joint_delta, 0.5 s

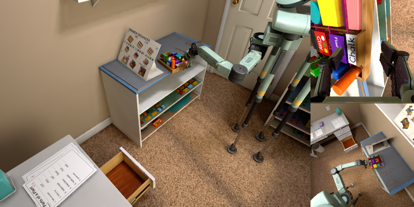R joints -81 88 85 116 92 65 86, 734 111 820, 43 -26 -86, -74 45 -50, 74. Torso joints 593. Base. Camera 356 1475 1695, 30 -66 -69, -90 -43 1

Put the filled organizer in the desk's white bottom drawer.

R313275574574579252679504 B500500500
